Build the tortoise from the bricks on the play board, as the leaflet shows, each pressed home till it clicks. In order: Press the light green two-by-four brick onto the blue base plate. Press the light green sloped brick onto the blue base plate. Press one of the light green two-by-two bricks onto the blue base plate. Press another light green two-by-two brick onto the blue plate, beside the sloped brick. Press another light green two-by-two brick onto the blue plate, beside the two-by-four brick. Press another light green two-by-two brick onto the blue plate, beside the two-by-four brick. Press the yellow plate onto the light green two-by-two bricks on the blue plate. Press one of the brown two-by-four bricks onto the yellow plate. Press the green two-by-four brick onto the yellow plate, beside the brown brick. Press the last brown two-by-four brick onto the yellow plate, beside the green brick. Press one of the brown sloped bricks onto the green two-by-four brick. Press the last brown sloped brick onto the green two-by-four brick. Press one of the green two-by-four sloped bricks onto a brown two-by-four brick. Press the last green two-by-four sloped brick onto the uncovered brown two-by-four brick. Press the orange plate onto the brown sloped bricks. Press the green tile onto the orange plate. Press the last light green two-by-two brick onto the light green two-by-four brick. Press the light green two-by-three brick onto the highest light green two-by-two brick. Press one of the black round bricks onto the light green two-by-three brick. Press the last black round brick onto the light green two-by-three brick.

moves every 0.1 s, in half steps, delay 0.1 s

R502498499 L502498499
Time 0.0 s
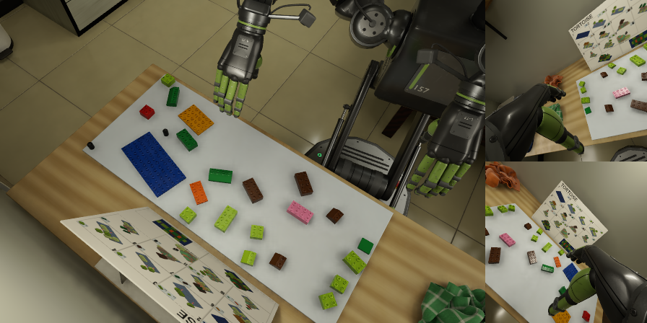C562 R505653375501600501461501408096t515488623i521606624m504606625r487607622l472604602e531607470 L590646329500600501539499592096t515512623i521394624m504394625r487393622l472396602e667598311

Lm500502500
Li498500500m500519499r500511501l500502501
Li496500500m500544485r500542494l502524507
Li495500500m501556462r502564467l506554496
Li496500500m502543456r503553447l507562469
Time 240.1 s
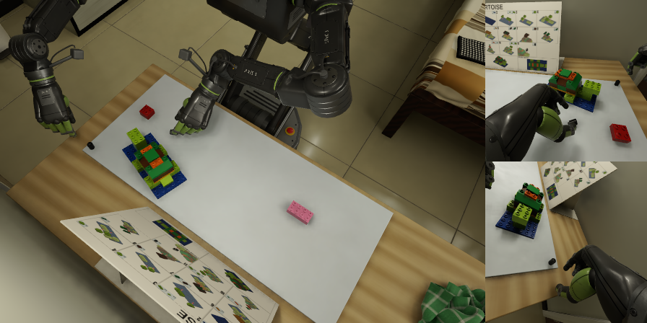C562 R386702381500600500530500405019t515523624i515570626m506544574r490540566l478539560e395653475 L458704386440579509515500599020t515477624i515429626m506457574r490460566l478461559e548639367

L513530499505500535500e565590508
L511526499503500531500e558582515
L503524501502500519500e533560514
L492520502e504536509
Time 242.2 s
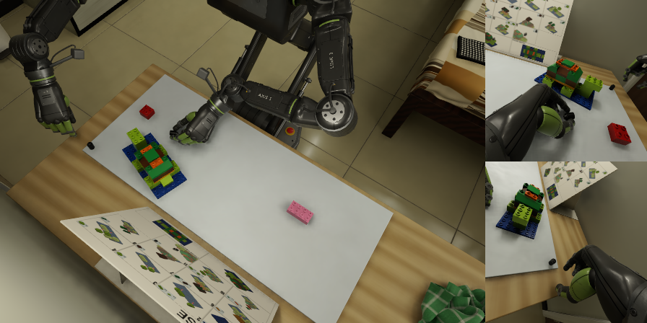C562 R387702381500600500530500405019t515523624i515570626m506544574r490540566l478539560e395653475 L455714386423563512516501599006t515469624i516439626m506457574r490460566l479461559e561667371

Lt500496500i500502500
Lt500497499i501505498
Lt501491497i502511496m500500498r500500498l500500498
Lt501485495i503517493m500500497r500500497
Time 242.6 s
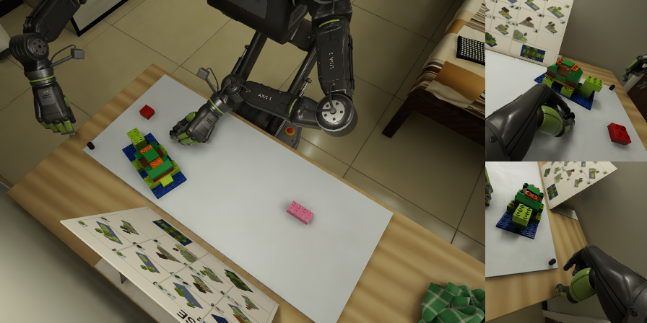C562 R387702381500600500530500405019t515523624i515570626m506544574r490540566l478539560e395653475 L455714386423563512516501599004t515468624i516441626m506457574r490460566l479461559e561667371

Lt502483494i503517493l501500497
Lm500500497r500500497
Li502516494m500500497r500500497l501499497
L498504505m500500497
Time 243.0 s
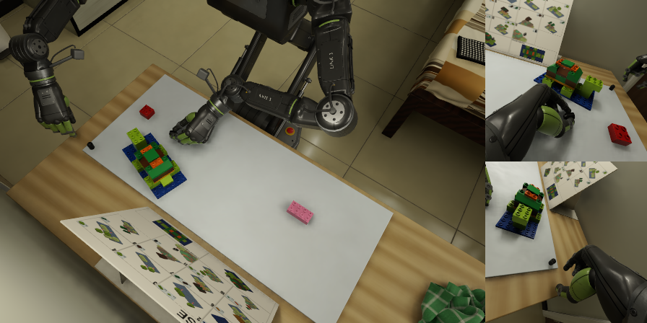C562 R386702381500600500530500405019t515523624i515570626m506544574r490540566l478539560e395653475 L455714386423562512516501599002t515467624i517443625m506457570r490460562l479461556e561667371

Lm500500497r500500497l500500498
L501498506m500500497l500500498
L501488506m500500497r500499497l500500498
L500478504e505504502
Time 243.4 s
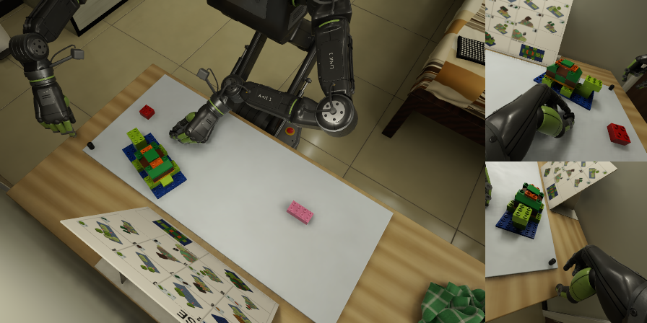C562 R386703381500600500530500405019t515523624i515570626m506544574r490540566l478539560e395653475 L455714386423562513516500599002t515466624i516442625m506456567r490460559l479460554e561667371

L501470502t502489497i501512496m500500497r500499498l500499498e508504503
L501476502498500492500t502494499i501508498m500499498r500499498e495494498
L498484501496500478500e471472489
L496490502496500467500t502493498r499498499l500499500
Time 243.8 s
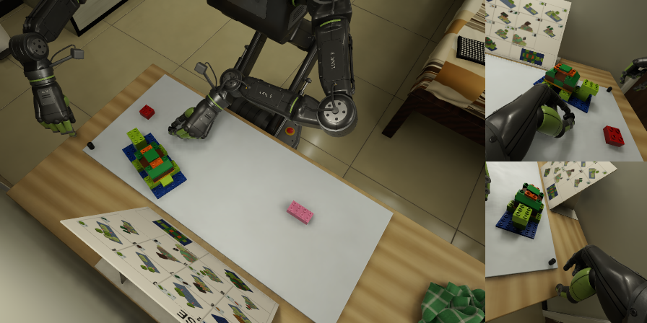C562 R386702381500600500530500405019t515523624i515570626m506544574r490540566l478539560e395653475 L455710387425565512516500599004t515468624i516443626m506456564r490459557l479459551e561667371

L495492503494500463500t501491497i501508497
L495494503494500463500t501492498i501507498
L495494504494500463500
L497494503493500461500t501492498
